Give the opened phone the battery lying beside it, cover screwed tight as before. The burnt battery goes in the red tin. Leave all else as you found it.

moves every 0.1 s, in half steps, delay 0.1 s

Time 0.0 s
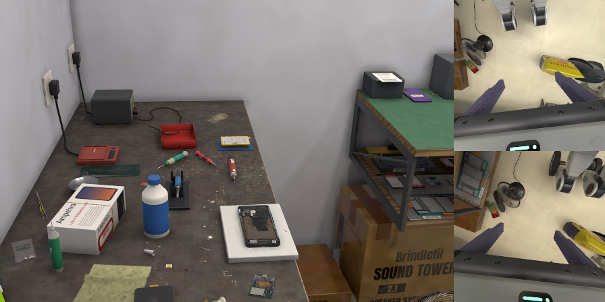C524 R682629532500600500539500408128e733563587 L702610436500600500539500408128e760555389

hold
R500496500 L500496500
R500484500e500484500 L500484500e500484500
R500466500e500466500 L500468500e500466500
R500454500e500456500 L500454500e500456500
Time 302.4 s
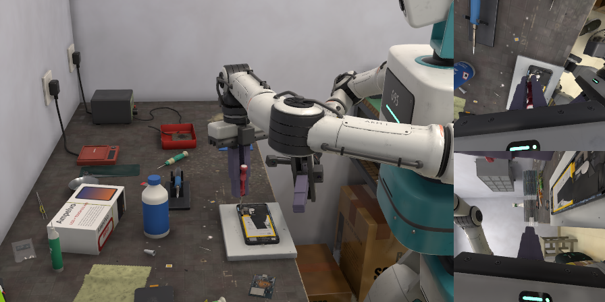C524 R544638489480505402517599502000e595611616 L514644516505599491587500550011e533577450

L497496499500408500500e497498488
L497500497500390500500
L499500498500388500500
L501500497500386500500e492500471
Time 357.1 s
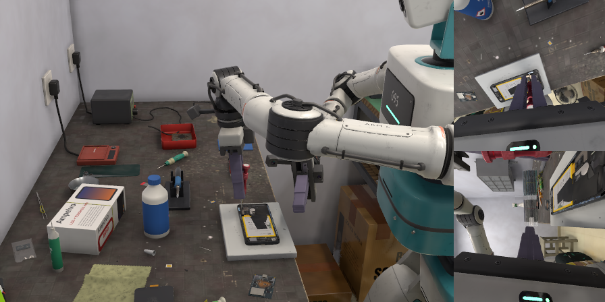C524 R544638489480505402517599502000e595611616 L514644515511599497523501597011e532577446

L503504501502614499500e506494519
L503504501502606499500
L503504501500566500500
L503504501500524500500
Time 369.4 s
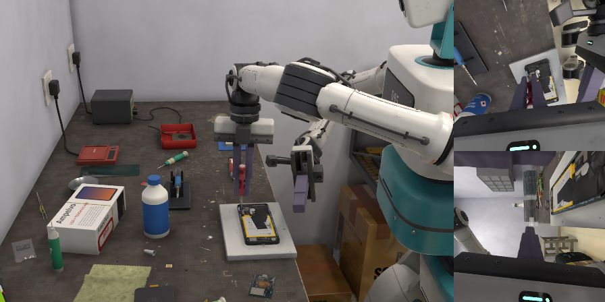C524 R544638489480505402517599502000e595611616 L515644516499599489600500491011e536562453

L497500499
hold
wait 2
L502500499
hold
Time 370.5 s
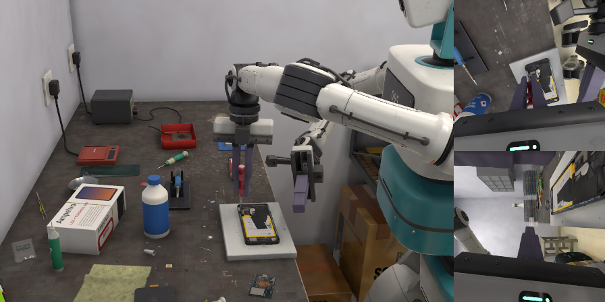C524 R544638489480505402517599502000e595611616 L515644515499599489600500490011e536563452

L500504500
hold
L500504500
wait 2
L500500500
L500496500
L498496501
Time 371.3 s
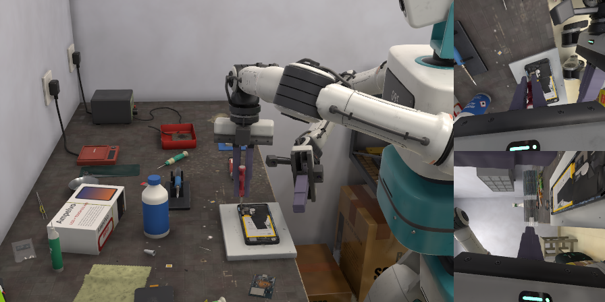C524 R544638489480505402517599502000e595611616 L515644515499599489600500491011e536563452

hold
hold
L501504502
L500506500
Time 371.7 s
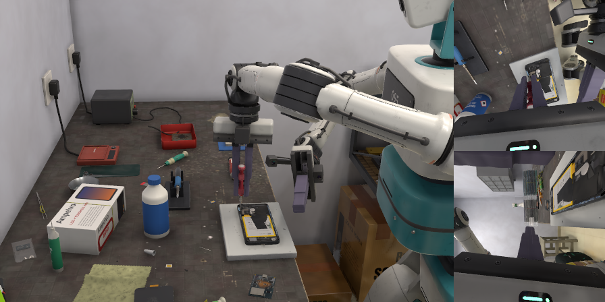C524 R544638489480505402517599502000e595611616 L514644515499599489600500490011e536563452

L500506500
hold
hold
L500504500500548500500
L502506499500596500500e494500485
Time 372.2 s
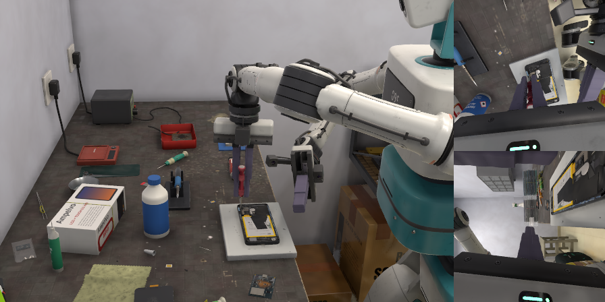C524 R544638489480505402516599502000e595611616 L515644516499599489600500491011e536563453

L502506499500612500500
L501504497499614498500e491500473
L501504497499616498500
L501506497499616498500
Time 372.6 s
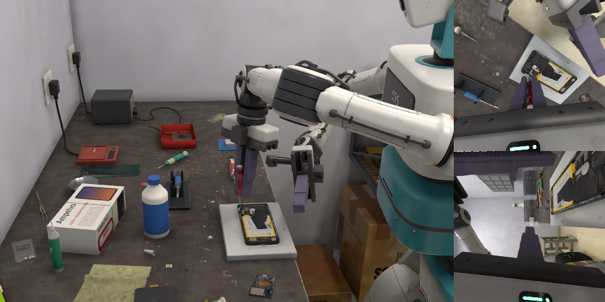C524 R544638489480505402517599502000e595611616 L515644515491599493563500423011e535563448

L501506497498614501500e491508467
L499506498498614501500
L499506498499616498500e491514467
L499506496499616498500
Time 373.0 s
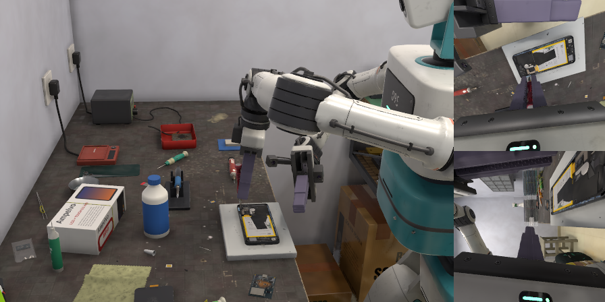C524 R544638489480505402517599502000e595611616 L515644515488599502481500402011e532564440

L499506498500614500500
L497506499498614501500e494524481
L497506499498616501500
L497506499500614500500e497518497
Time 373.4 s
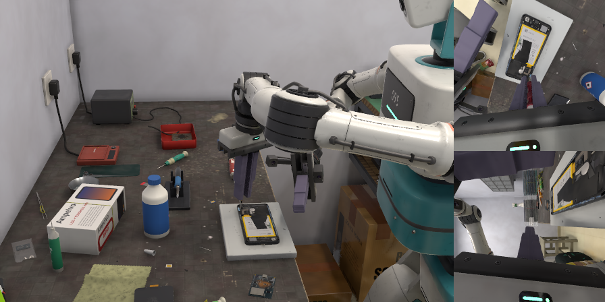C524 R544638489480505402517599502000e595611616 L515644514494599510412500452011e531568434

L498506501500614500500
L498506501500616500500
L498506501500616500500
L499506503500614500500e502516527
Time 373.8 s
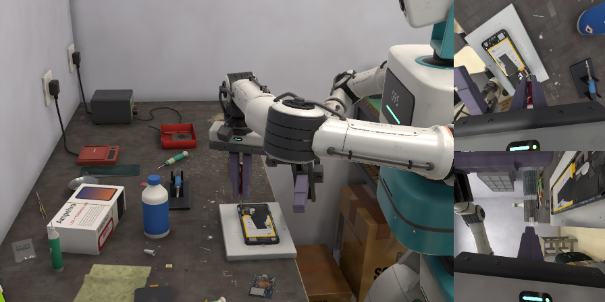C524 R544638489480505402517599502000e595611616 L514644514504599511407500537011e530573435

L499506503500614500500
L499506503500616500500e506510536
L501506502500616500500
L501504504502614499500e508500536
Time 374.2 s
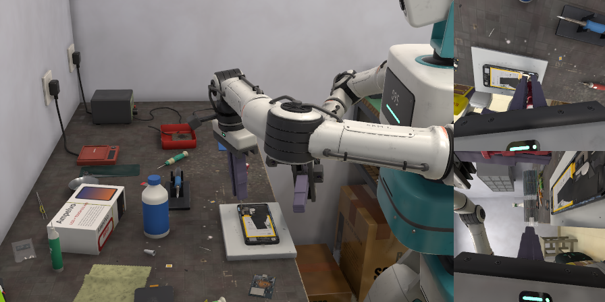C524 R544638489480505402517599502000e595611616 L514644515511599503468501595011e531576442

L501504504502614499500
L501504504500616500500
L503504501500616500500
L503504501502606499500e504494509
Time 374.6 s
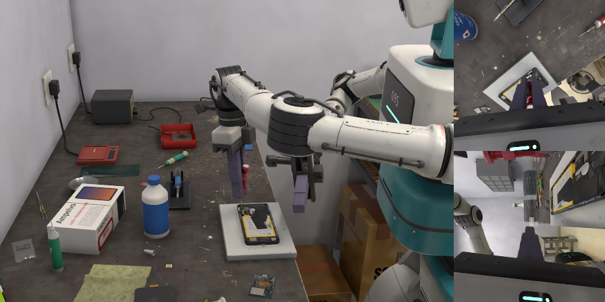C524 R544638489480505402517599502000e595611616 L514644515510599493553501585011e533576449

L503504501501566497500
L502504499499524498500
hold
hold
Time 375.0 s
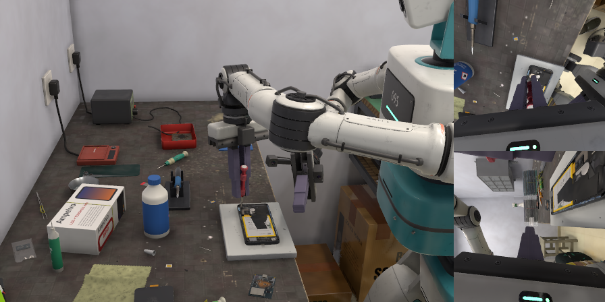C524 R544638489480505402517599502000e595611616 L514644515506599490588500548011e534575451

L500498500
L500494500500492500500
L500492500500452500500
L499496498500408500500
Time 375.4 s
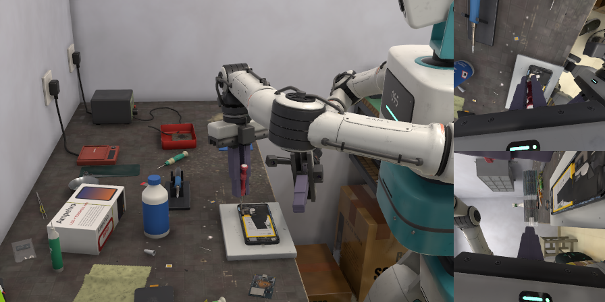C524 R544638489480505402517599502000e595611616 L514644515506599490584500555011e534575451

L499500498500390500500e494500479
L499500498500388500500
L500500500500388500500
L500500500500386500500e492498464
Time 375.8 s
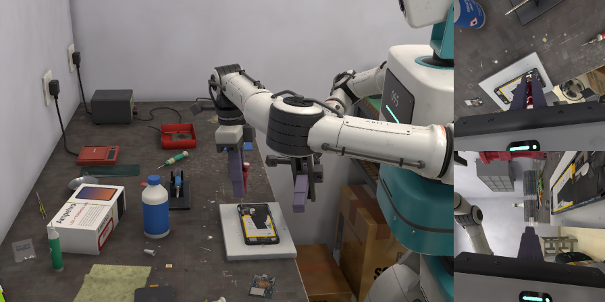C524 R544638489480505402517599502000e595611616 L514643515512599498516500599011e532575447

L499500498500386500500
L501500497500386500500e494486464
L502500499500386500500
L502498499498388501500
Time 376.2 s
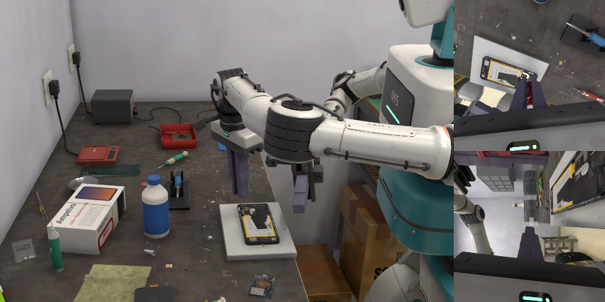C524 R544638489480505402517599502000e595611616 L514644515509599508434500575011e531574439

L502500499499388498500
L502500499499386498500e501478487
L500500500500386500500
L500500500500386500500
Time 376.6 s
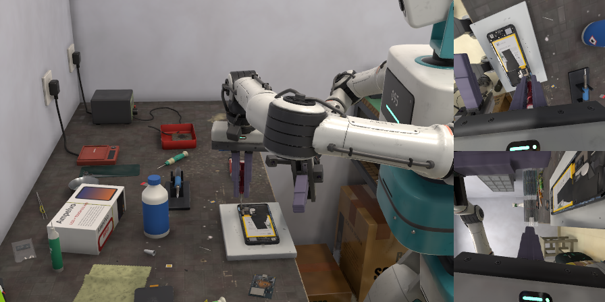C524 R544638489480505402517599502000e595611616 L514643515500599512400500498011e531571434

L502500499500386500500e504478511
L501498502500386500500
L503500501500386500500e508476525
L501500502500386500500
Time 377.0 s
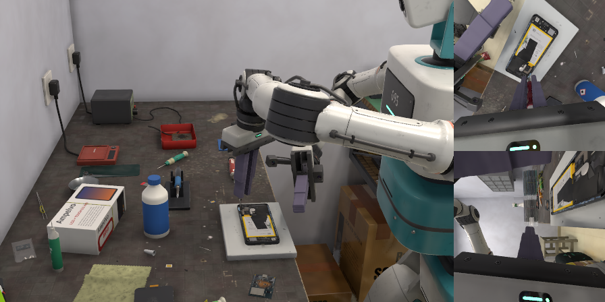C524 R544638489480505402517599502000e595611616 L515643515491599507437500422011e531566436

L501500502500386500500
L500500500500386500500e510486535
L498500501500386500500
L499498503501386502500
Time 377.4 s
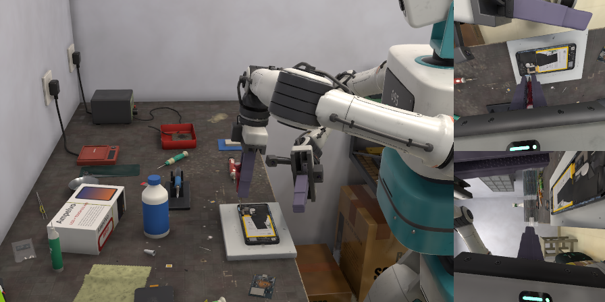C524 R544638489480505402517599502000e595611616 L515643515489599497520500402011e534562443

L501500502501388502500e511494532
L500500500501388502500
L498500501503386501500
L498500501502394499500e506502519
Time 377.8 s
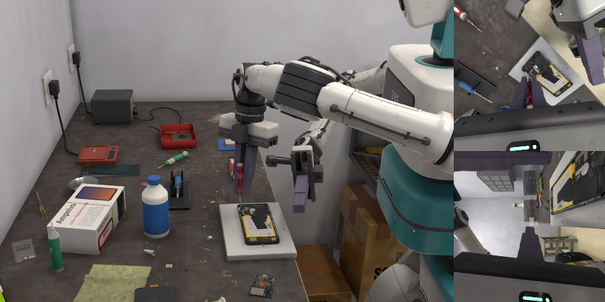C524 R544638489480505402517599502000e595611616 L515643515494599489588500453011e536561450

L500500500500436500500
hold
L500500500500498500500
hold
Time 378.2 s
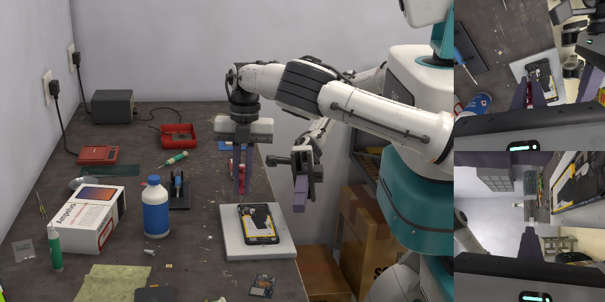C524 R544638489480505402517599502000e595611616 L515643515499599488600500490011e537561453

L500500500500500500500
hold
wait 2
L501500502
L501502502
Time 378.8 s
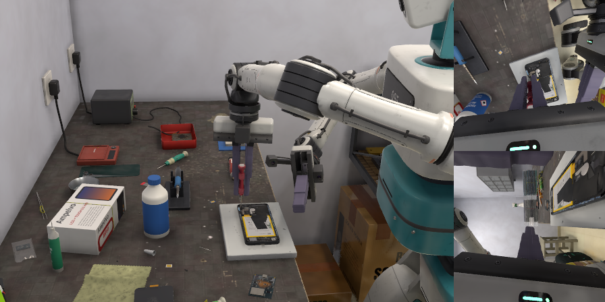C524 R544638489480505402517599502000e595611616 L515643515499599488600500491011e537562453

L500504500
L500508500
L500510500
hold
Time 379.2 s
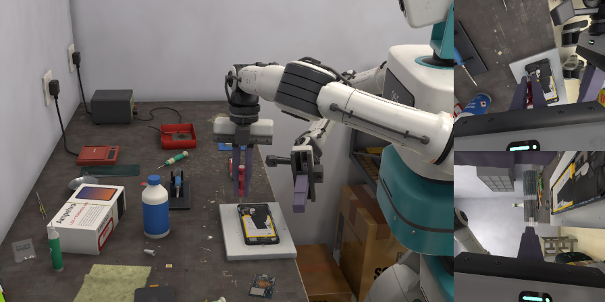C524 R544638489480505402517599502000e595611616 L515645516499599488600500491011e536562453

hold
L502504499500548500500
L502504499500596500500e494498485
L502504499499612498500
L502504499499614498500e491500473
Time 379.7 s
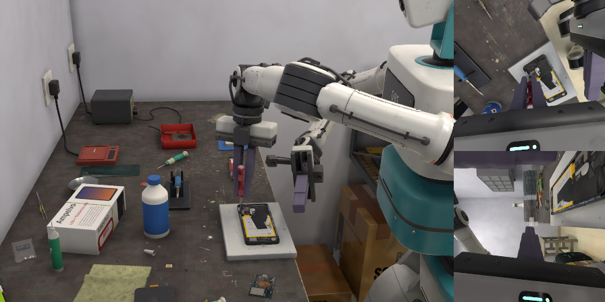C524 R544638489480505402517599502000e595611616 L515645515494599489590501456011e536562451

L502504499499616498500
L501504497499616498500
L501506497499614498500e489508463
L501506497499614498500
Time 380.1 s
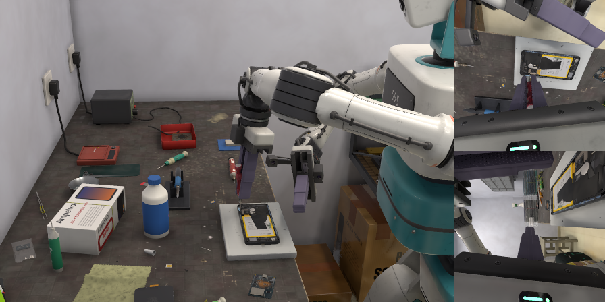C524 R544638489480505402517599502000e595611616 L515644515488599497524500403011e534563444

L499504498499614498500
L499504498499616498500e492518469
L499506498500616500500
L499506498500614500500
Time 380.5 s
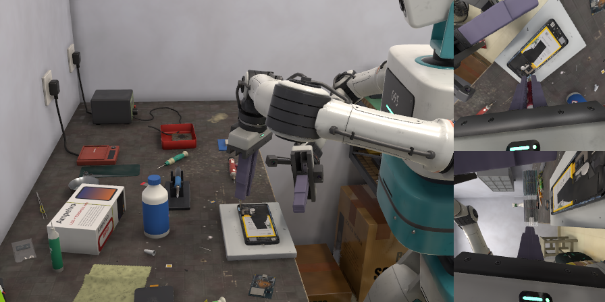C524 R544638489480505402517599502000e595611616 L515644515491599507441500419011e532565437

L499506498498614501500e496520489
L497506499498614501500
L497504499499616498500
L497504499499616498500e499520513
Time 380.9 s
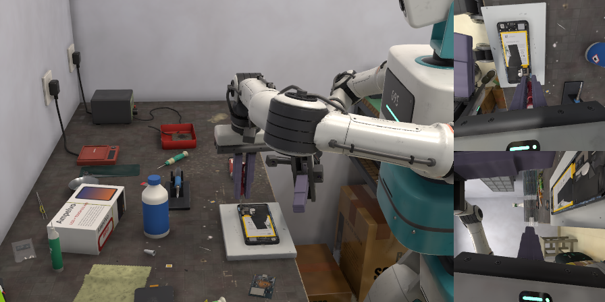C524 R544638489480505402516599502000e595611616 L515644515499599512400499493011e531570434

L498506501500614500500
L500506500501614502500
L500504500500616500500
L499504503500616500500e506510536
